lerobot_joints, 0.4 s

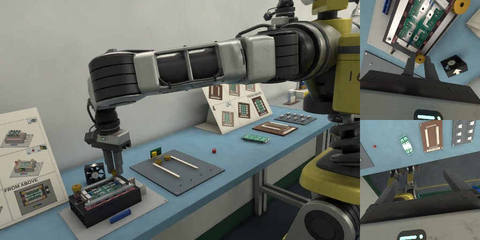R joints -6 120 33 123 -51 93 -136, 298 -286 362, 0 0 -100, 0 -100 0, 110. L joints 86 66 -104 89 89 -73 -48, 448 398 77, 0 -1 -100, 94 33 0, 23. Torso joints 432. Base. Camera -232 709 428, 73 -62 -28, -66 -75 -7
{"right_j1.pos": -5.7, "right_j2.pos": 119.8, "right_j3.pos": 33.2, "right_j4.pos": 122.7, "right_j5.pos": -51.1, "right_j6.pos": 93.5, "right_j7.pos": -135.6, "right_grip.pos": 100, "left_j1.pos": 86.2, "left_j2.pos": 66.4, "left_j3.pos": -103.7, "left_j4.pos": 88.8, "left_j5.pos": 89.2, "left_j6.pos": -72.5, "left_j7.pos": -48.3, "left_grip.pos": 21, "t1.pos": 431.7, "forward.pos": 0.0, "left.pos": 0.0, "turn_left.pos": 0.0}

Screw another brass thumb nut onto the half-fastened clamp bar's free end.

{"right_j1.pos": -5.7, "right_j2.pos": 119.8, "right_j3.pos": 33.2, "right_j4.pos": 122.7, "right_j5.pos": -51.2, "right_j6.pos": 93.4, "right_j7.pos": -135.6, "right_grip.pos": 100, "left_j1.pos": 85.8, "left_j2.pos": 66.1, "left_j3.pos": -103.3, "left_j4.pos": 88.4, "left_j5.pos": 89.2, "left_j6.pos": -73.0, "left_j7.pos": -104.1, "left_grip.pos": 10, "t1.pos": 432.2, "forward.pos": 0.1, "left.pos": 0.0, "turn_left.pos": 0.0}
